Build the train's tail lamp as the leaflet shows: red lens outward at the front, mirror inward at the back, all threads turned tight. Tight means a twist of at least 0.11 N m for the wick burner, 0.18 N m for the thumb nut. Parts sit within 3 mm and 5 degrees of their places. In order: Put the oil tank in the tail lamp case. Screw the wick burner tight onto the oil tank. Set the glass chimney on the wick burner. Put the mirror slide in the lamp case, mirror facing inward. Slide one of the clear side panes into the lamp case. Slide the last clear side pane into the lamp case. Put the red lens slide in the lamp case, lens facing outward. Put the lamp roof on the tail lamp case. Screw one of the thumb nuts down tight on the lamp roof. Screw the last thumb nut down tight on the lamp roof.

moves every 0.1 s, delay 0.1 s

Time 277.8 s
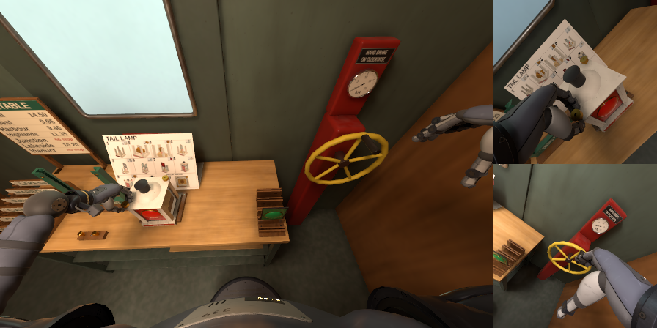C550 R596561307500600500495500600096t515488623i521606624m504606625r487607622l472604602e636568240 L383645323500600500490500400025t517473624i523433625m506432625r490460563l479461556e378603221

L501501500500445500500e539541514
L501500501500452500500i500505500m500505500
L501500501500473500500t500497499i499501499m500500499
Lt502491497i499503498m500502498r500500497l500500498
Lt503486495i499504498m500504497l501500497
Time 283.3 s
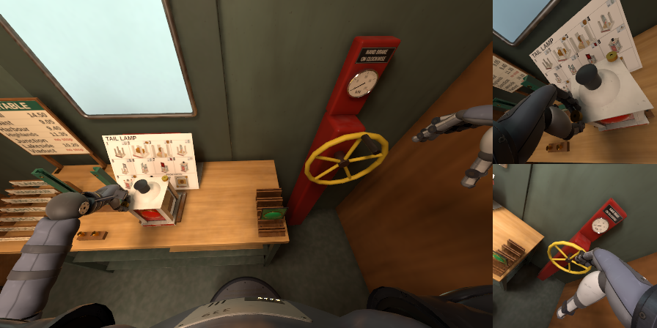C550 R596561307500600500495500600096t515488623i521606624m504606625r487607622l472604602e636568240 L383645323499600499522500402020t517472625i523438625m506436625r490460566l479461559e388614221

L499501500500554499500t499486496e468464509
L499501501500554499500t498487497i499506499m500506498r500500497l501499497
L499501501500555500500t497488496e484483532
L499501501500556500500t497489497m500505499l500500498
L500501501500557499500t499495498i500502499m500502499r500500501l500500501
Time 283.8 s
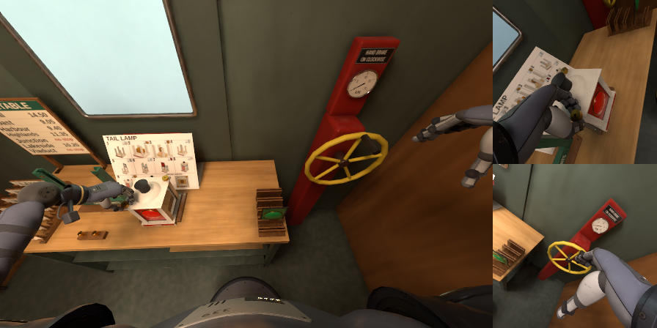C550 R596561307500600500495500600096t515488623i521606624m504606625r487607622l472604602e636568240 L383645323499600500430499429018t518471624i523438625m506437625r490460561l479460555e373598228

L499501501500555499500t500499500i500499500m500499500r500500502
L499501501500520500500t500501500i500497500m500497500l500500502
L500501501499476500500t500502500m500497500
L500501499500451500500e499502456
L500501498501444500500i500498500
